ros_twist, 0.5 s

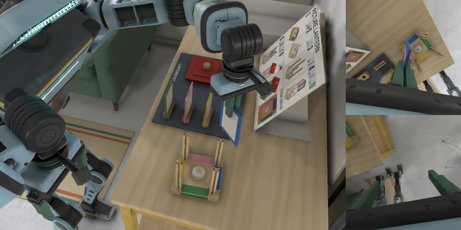R 365 -257 291, 0 0 -100, 0 -100 0, 110. L 609 107 263, 4 -4 -100, -68 -73 0, 3. Base. Camera 695 -487 904, -26 61 -75, 92 39 0

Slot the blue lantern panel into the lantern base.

right_twist: {linear: {x: 0.000, y: 0.000, z: 0.000}, angular: {x: 0.00, y: 0.00, z: 0.00}}
right_gripper: {position: 0.110}
left_twist: {linear: {x: 0.010, y: -0.052, z: 0.019}, angular: {x: 0.00, y: -0.02, z: -0.72}}
left_gripper: {position: 0.000}
cmd_vel: {linear: {x: 0.000, y: 0.000}, angular: {z: 0.000}}
